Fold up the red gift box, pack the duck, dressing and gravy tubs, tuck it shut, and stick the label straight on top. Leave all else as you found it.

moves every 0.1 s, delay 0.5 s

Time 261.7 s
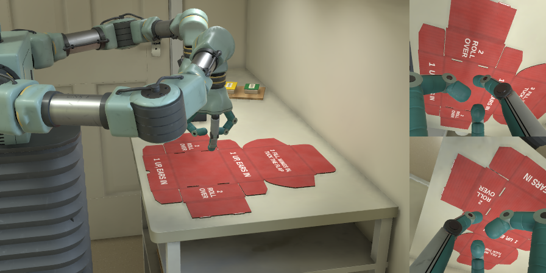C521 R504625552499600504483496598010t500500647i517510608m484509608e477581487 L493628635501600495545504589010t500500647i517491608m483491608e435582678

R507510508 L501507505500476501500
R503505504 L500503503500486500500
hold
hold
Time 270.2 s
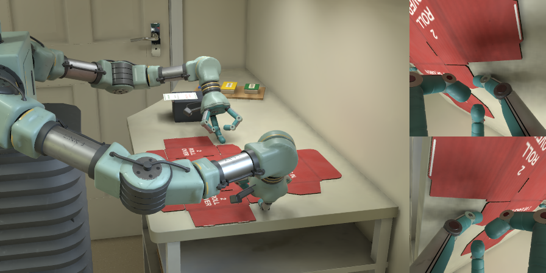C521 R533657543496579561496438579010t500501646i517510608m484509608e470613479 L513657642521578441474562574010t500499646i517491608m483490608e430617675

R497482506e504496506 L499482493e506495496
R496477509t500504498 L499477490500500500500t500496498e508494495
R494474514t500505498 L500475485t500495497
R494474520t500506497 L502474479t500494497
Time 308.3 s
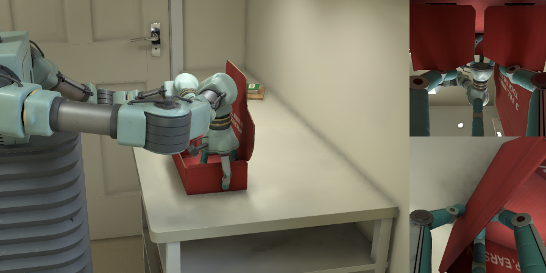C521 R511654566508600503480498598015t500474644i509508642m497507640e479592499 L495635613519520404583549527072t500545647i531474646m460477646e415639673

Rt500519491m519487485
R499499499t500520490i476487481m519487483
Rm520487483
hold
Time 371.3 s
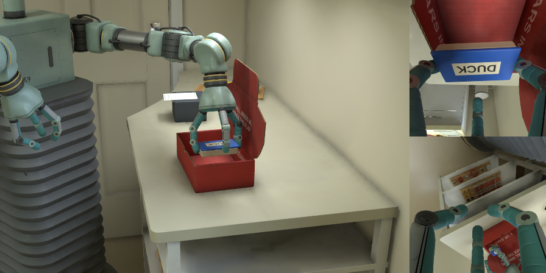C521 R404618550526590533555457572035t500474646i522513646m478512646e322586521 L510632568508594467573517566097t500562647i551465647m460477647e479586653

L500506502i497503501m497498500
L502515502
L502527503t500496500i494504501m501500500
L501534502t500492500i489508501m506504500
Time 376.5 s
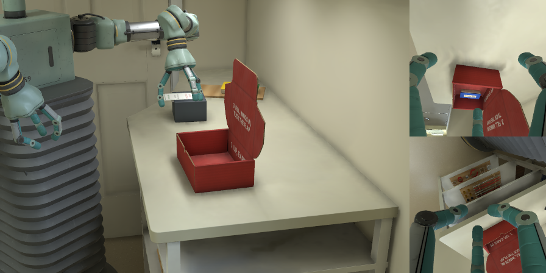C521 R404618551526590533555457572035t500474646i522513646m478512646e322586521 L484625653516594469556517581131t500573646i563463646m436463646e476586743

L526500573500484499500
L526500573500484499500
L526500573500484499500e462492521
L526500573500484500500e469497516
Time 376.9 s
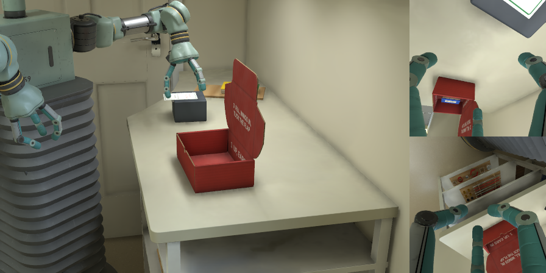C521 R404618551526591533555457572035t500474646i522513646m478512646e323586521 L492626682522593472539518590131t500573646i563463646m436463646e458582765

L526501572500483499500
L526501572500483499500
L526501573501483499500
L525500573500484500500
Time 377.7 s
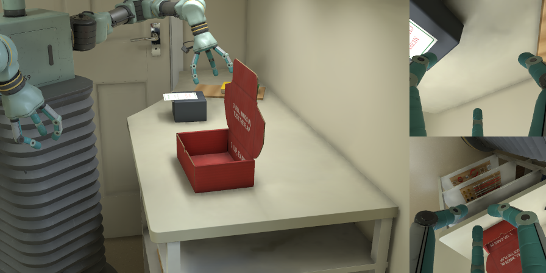C521 R405618551526591533555458572035t500474646i522513646m478512646e323585521 L511627731532593481504519598131t500573646i563463646m436463646e432577781

L520513556500487499500
L513523537500491499500
L506522518
L501512507501498500500
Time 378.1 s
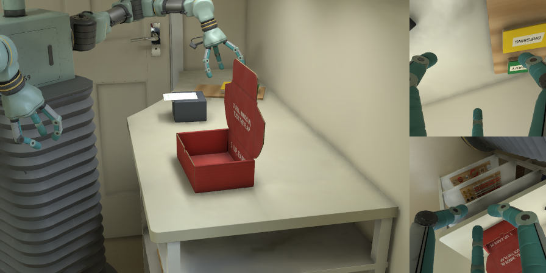C521 R404618551526591533555458572035t500474646i522513646m478512646e323585521 L522628760535593488482519597131t500573646i563463646m436463646e432577781

hold
hold
hold
hold
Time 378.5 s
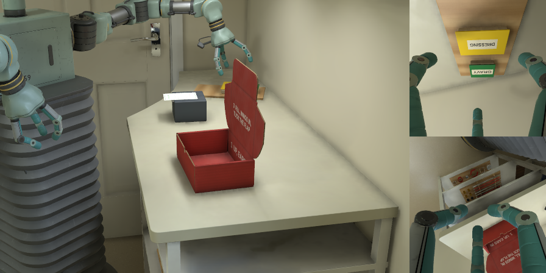C521 R405618551526591533555458572035t500474646i522513646m478512646e323585521 L528634775537593492471519594131t500573646i563463646m436463646e435579779

hold
hold
L500498499
hold
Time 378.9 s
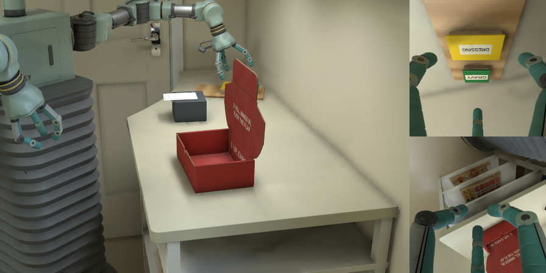C521 R404618551526591533555458572035t500474646i522513646m478512646e322585521 L528636776537593493470519594131t500573646i563463646m436463646e436579779

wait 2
L507509498500499500500
L514520496500498500500
L514529495
L506529497500498499500
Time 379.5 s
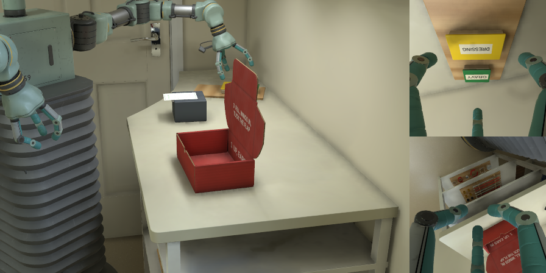C521 R405618551526591533555458572035t500474646i522513646m478512646e323585521 L528636776537593493470519594131t500573646i563463646m436463646e436579779

L499524500500499499500
L497517501
L497509500
hold
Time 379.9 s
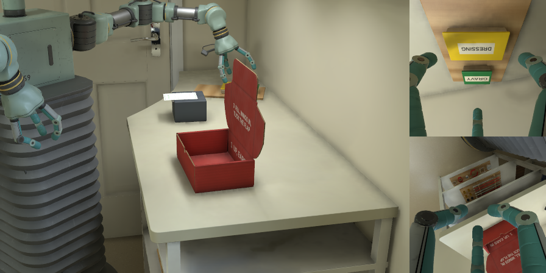C521 R405618551526591533555458572035t500474646i522513646m478512646e323585521 L532643775537593494469519593131t500573646i563463646m436463646e440581777

L499500499
hold
hold
L498498500t500496500i496502500m504502500
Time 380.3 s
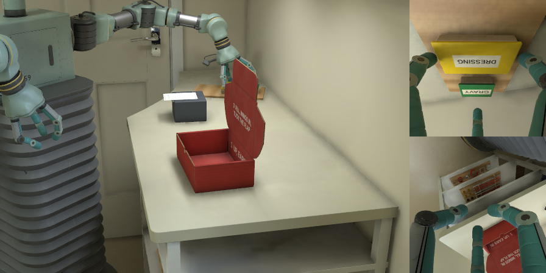C521 R404618551526591533555458572035t500474646i522513646m478512646e322585521 L532649775537593494468519593131t500573646i563463646m436463646e441582777

Lt500488500i489506500m511506500
L497498500i489506500m511506500
L497499500t500491500i496503500m504503500
Lt500503500i499501500m500501500
L498498500t500501501i492506501m506504501
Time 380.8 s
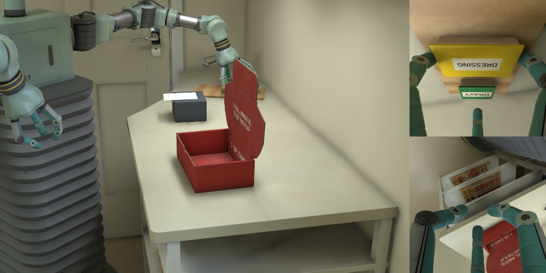C521 R405618551526591533555458572035t500474646i522513646m478512646e323585521 L532650775537593494468519593129t500572646i563464647m437463647e441582777

L498495500t500495502i484511501m514508501
L498490501t500488502i481512500m519510500
L498481501t500487501i486511500e499500501
L498471500t500484500i486514499m510506498
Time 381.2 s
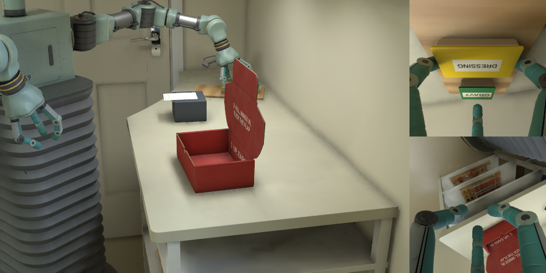C521 R405618551526591533555458572035t500474646i522513646m478512646e323585521 L532650775537593494468519593112t500565646i556467646m446469647e440582777

L497458497500501500500t500488499i493514499m501501499
L495451491500502500500t500492500i496513500m495498500
L488456473500506500500t500494500i498512500m492495501
L480469453500510500500t500495501i497510500m492495501e488494505
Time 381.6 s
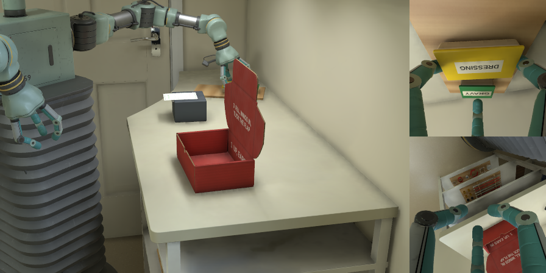C521 R405618551526591533555458572035t500474646i522513646m478512646e322585521 L532648775537593494468519593096t500565647i548467647m462478647e440582777

L474483439500514500500t500496500i496508500m494496500e488496505
L471490434500515500500t500497501i496506501m495497500e491500504
L470495432500516500500m496498500
L470495431500516500500
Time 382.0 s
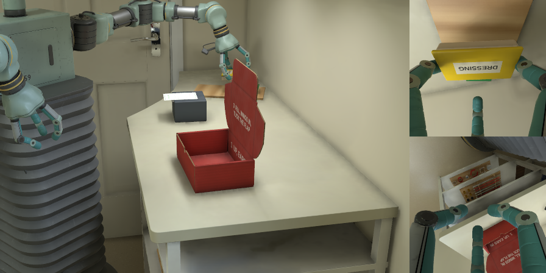C521 R405618551526591533555458572035t500474646i522513646m478512646e322585521 L530633772537593493470519594097t500564646i551467646m461478647e438579778

L471496432499516500500t500496500i497504500m498499500
L471496432499516501500
L471496432499516501500t500497500e515504494
L470496431500516501500e521505491
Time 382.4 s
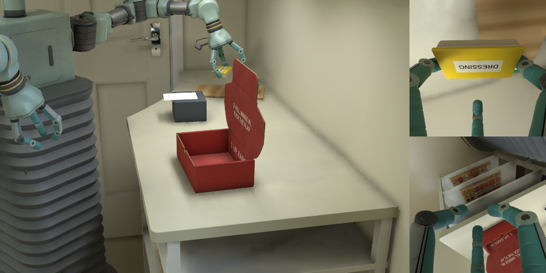C521 R405618551526591533555458572035t500474646i522513646m478512646e323585521 L520629747535593486489518598105t500566647i552468647m454473647e433578780

L471495432500516500500e526507488
L471496432500516500500m499499500
L471495432499516500500
L470496432499516500500
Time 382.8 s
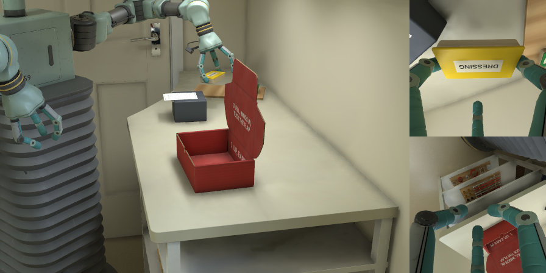C521 R405618551526591533555458572035t500474646i522513646m478512646e323585521 L511628725532593481506519598105t500566646i553468646m453473647e435578779

L471496432500516500500
L471496432500516500500
L471495432500516501500
L472496432500515501500
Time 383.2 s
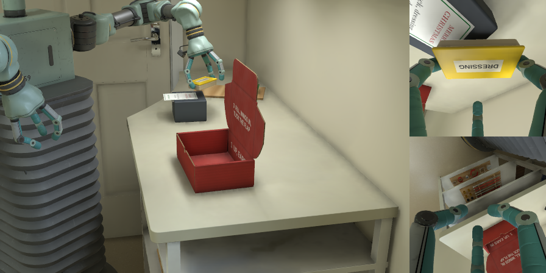C521 R405618551526591533555458572035t500474646i522513646m478512646e323585521 L501627701528593475525518595106t500566646i553468646m452472647e445580774

Re501500499 L476496431500515500500e551509441
L482498429499514500500e548508436
L494500428499513500500e543506431
L505503429500510500500
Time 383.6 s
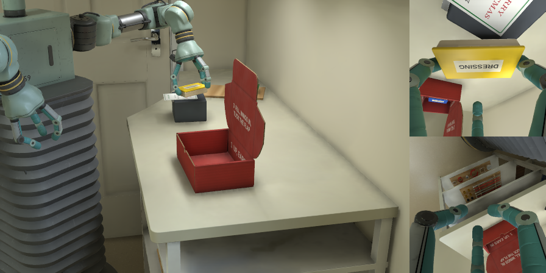C521 R404618551526591533555458572035t500474646i522513646m478512646e323585521 L491626677523593470542518589106t500566646i553468646m452472647e461583762

L514503429500509500500
L519503430500508500500
L522501430499509500500
L525499432499509499500
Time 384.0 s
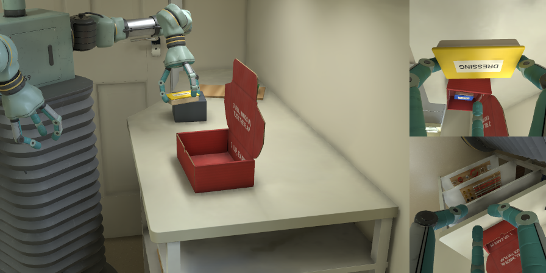C521 R404618551526591533555458572035t500474646i522513646m478512646e322585521 L484626652517593466557519580106t500566646i553468646m452472647e478586740

L527499433499508499500
L528501437500508499500
L524508452
L519514470499504499500
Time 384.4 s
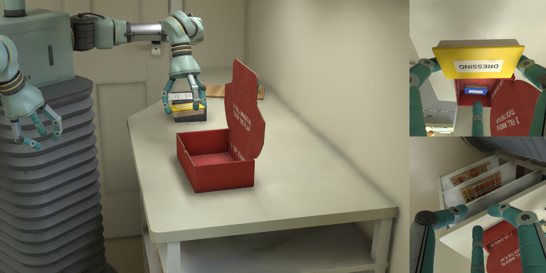C521 R404618550526591533555458572035t500474646i522513646m478512646e322585521 L490627627512593465565519574106t500566646i553468646m452472647e487588716

L511512488
hold
hold
L499499502500500500500
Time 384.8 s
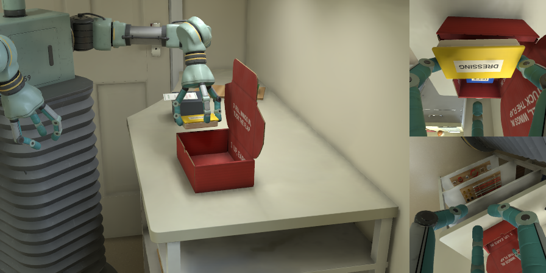C521 R404618550526591533555458572035t500474646i522513646m478512646e322585521 L499628604509593464572518567106t500566646i553468646m452472647e490588694

L499499501
hold
L500500501
L501507502
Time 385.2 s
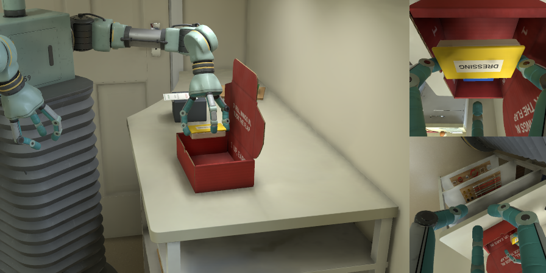C521 R404618551526591533555458572035t500474646i522513646m478512646e322585521 L502632601509593463573519565106t500566646i553468646m452472647e489590691

L502517502
L502529502
L501535502
L500535501
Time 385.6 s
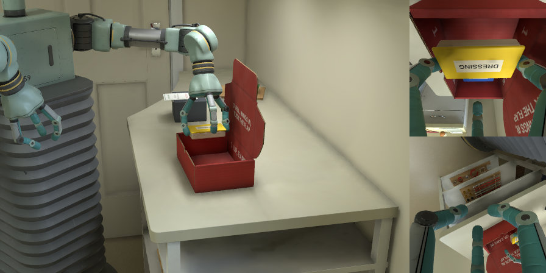C521 R404618550526590533555457572035t500474646i522513646m478512646e322585521 L502632600509593464573519565106t500566646i553468646m452472647e489590691

L499531501
L499523501
L499516501
L499507501
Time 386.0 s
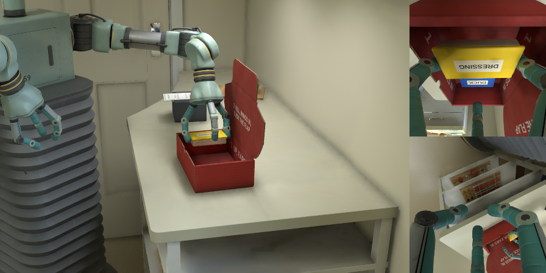C521 R404618550526591533555457572035t500474646i522513646m478512646e322585521 L503643601509593464573519565106t500566646i553468646m452472647e489595692

L499502501
hold
hold
hold
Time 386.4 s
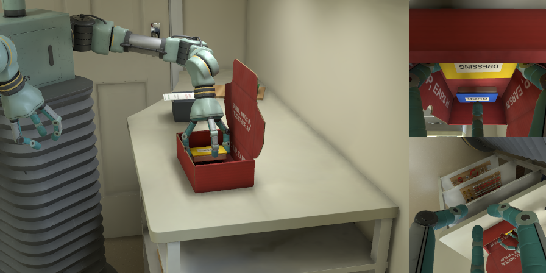C521 R404618550526591533555457572035t500474646i522513646m478512646e322585521 L503651601509593464573519565106t500566646i553468646m452472647e488601692

hold
L500498502
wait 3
L499499502t500498500i498503500
Lt500499500i499501500
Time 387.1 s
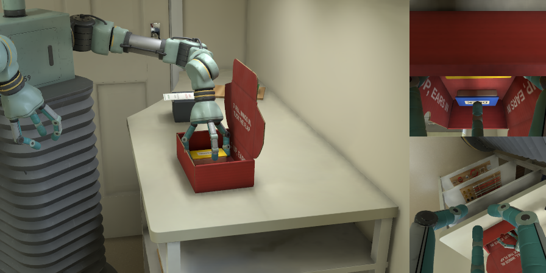C521 R404618550526591533555457572035t500474646i522513646m478512646e322585521 L503652601509593464573519565106t500566646i553468646m452472647e488602692

Lt500501500i501500500
Lt500502500i502499500m498499500
Lt500503500i503498500m496498500
Lt500504500i504498500m495497500
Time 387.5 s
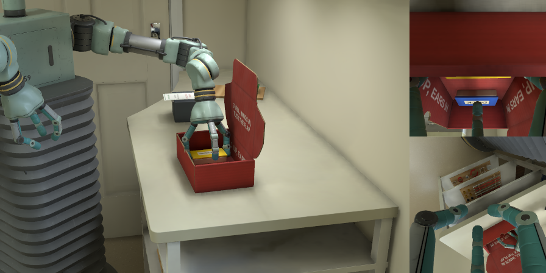C521 R404618550526590533555457572035t500474646i522513646m478512646e322585521 L503652601509593464573519565106t500566646i553468646m452472647e488602693

Lt500509500i510495500m486492500
Lt500505500i508497500
hold
hold
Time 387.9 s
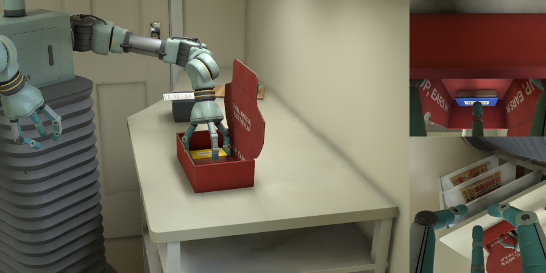C521 R404618550526591533555457572035t500474646i522513646m478512646e322585521 L503652601509593464573519565110t500568646i555467646m451471647e488602693

Lt500499500
hold
hold
L499497500
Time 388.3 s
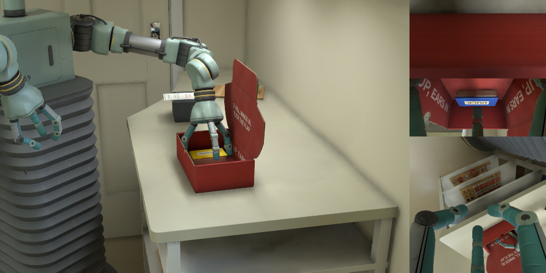C521 R404618550526590533555457572035t500474646i522513646m478512646e322585521 L503652601509593464573519565131t500574646i563463646m437463647e488602693

L499493501
L500482501
L499470501
L497455502
L492446507
L482446519500499500500
L473454534500498500500e502472528
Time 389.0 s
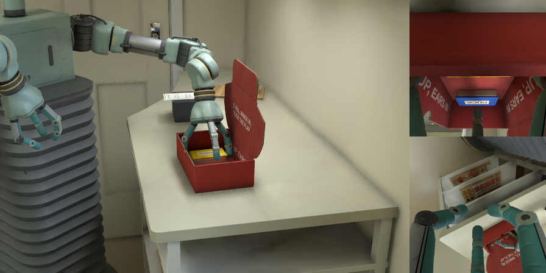C521 R404618550526591533555457572035t500474646i522513646m478512646e322585521 L503650601509593464573519565131t500574646i563463646m437463647e488601693

Re502501499 L469470552500496500500e498483545
L472483565500493500500
L475492573500491501500
L478498576500490501500
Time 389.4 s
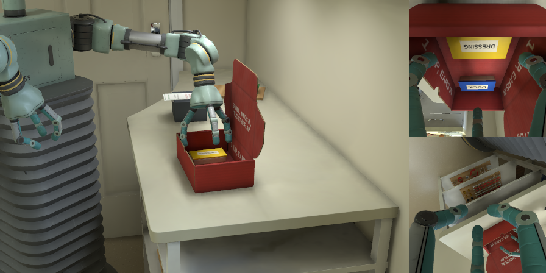C521 R404618550526590533555457572035t500474646i522513646m478512646e322585521 L501633603509593463573519566131t500574646i563463646m437463647e489591694

L478500576500490501500
L480499575500490500500
L487500575501489500500
L497500575501487500500
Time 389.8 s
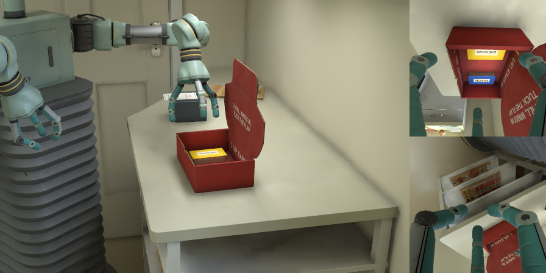C521 R404617550526590533555457572035t500474646i522513646m478512646e322585521 L491625623513592464568518571131t500574646i563463646m437463647e488587713

L512500573500486501500
L523501571500485501500
L532501569500485500500
L534501568500484500500e457491541
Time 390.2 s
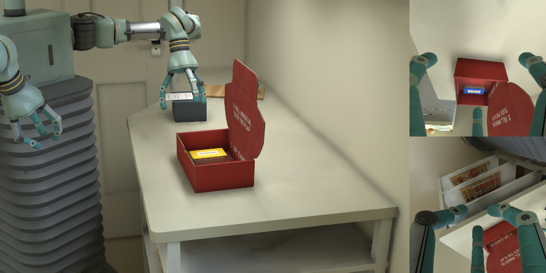C521 R404618551526590533555457572035t500474646i522513646m478512646e322585521 L485625647516592465560519578131t500574646i563463646m437463647e479586739

L535501568500484499500e460494534
L534500568500484499500
L534500568500484499500
L534501568501484500500
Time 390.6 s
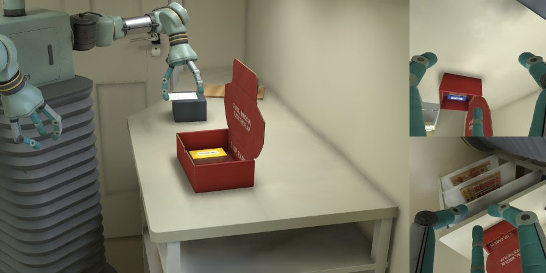C521 R404618551526590533555457572035t500474646i522513646m478512646e322585521 L490626672521592468546519587131t500574646i563463646m437463647e462583761

L534501568501484500500
L534501568500485500500
L534501568500484499500
L534501568500484499500e495502503
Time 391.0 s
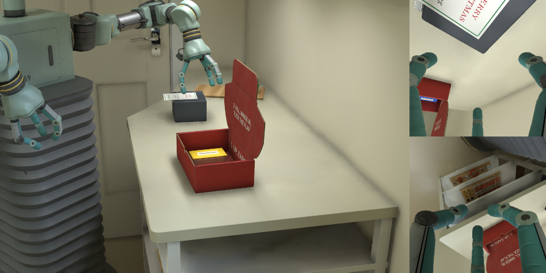C521 R404618551526591533555458572035t500474646i522513646m478512646e323586521 L503626696527592472529519594131t500574646i563463646m437463647e448580773

L534500568501484499500
L534500568500484499500
L534500568500484500500
L534501567500484500500
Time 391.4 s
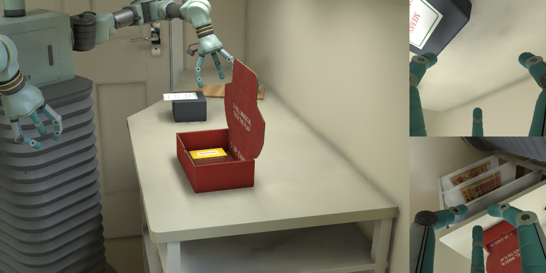C521 R405618551526591533555458572035t500474646i522513646m478512646e323586521 L517627723532592479508520598131t500574646i563463646m437463647e441578777

L534502566501484499500
L532506563501485499500
L525516549501489499500
L516523531501493499500
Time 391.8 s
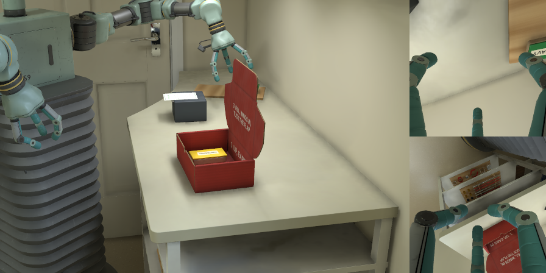C521 R405618551526591533555458572035t500474646i522513646m478512646e323586521 L528628744536592484492520598131t500574646i563463646m437463647e441579776

L507520514501496499500
L501509505
hold
L498498500
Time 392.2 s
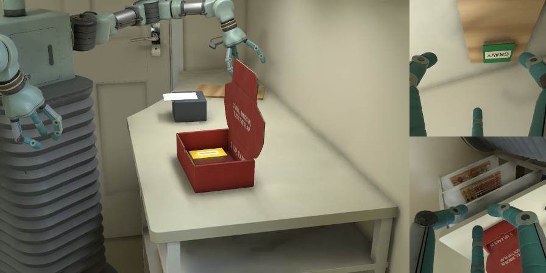C521 R405618551526591533555458572035t500474646i522513646m478512646e323586521 L541630768538592491474520594131t500574646i563463646m437463647e449580772

hold
L500499500t500495500i496502500m502502499
L502500499t500487500i489506500m509506499
L504501498i489506500m509506499
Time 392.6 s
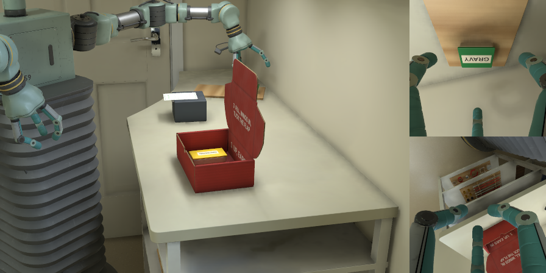C521 R405618551526591533555458572035t500474646i522513646m478512646e322586521 L544636773539592493469520593131t500574646i563463646m437463647e450581771

L506502497t500491500i489506500m510506500
L508503497t500496500i495503500m505503500
L510503497t500496500i496503500m505503500
L511504497t500502501i496503500m504502500
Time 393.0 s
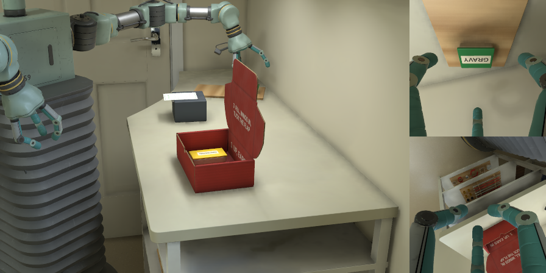C521 R405618551526591533555458572035t500474646i522513646m478512646e323586521 L544637773539592494469520593116t500565646i557467647m442467646e451581771

L511504497t500493501i483510499m518510499
L510504497500500500500t500497500i500500501m501500500
L508503498t500491500i493504500m508504500
L506504498t500501499i508495500m492495500
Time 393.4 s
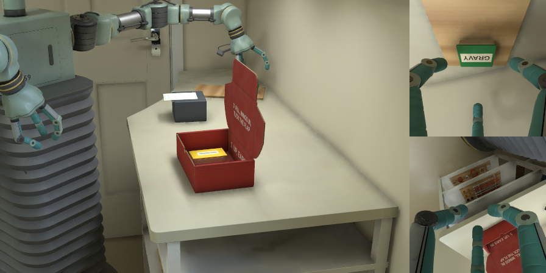C521 R405618551526591533555458572035t500474646i522513646m478512646e323586521 L547638773539592494469520593101t500559646i550471646m449471646e454582768

L503514499t500502500
L500524499
L498526500
L497520501
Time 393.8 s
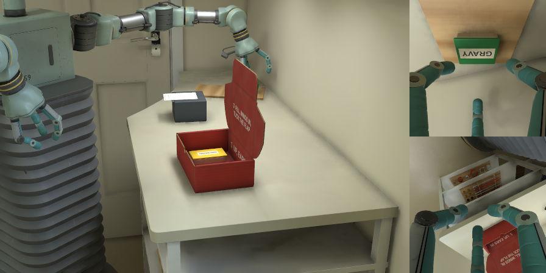C521 R405618551526591533555458572035t500474646i522513646m478512646e323586521 L551640771539592493469520593087t500554647i543475647m457475646e459583764

L497511501
hold
hold
hold
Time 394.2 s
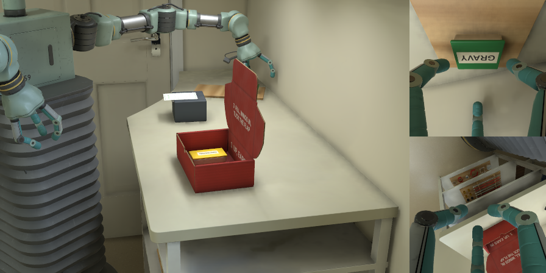C521 R405618551526591533555458572035t500474646i522513646m478512646e322586521 L552647771539592493469519593096t500556647i548472647m452472646e461585763

hold
hold
L499498499
L498497498
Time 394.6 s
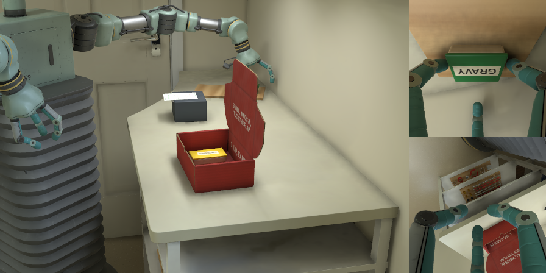C521 R405618551526591533555458572035t500474646i522513646m478512646e322586521 L552651772539592493469520593096t500556647i548472646m451472646e461585763

hold
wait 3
Lt500491500i493504500m508505500
L498499500t500488500i489506500m511507500
Lt500489500i490506500m511506500
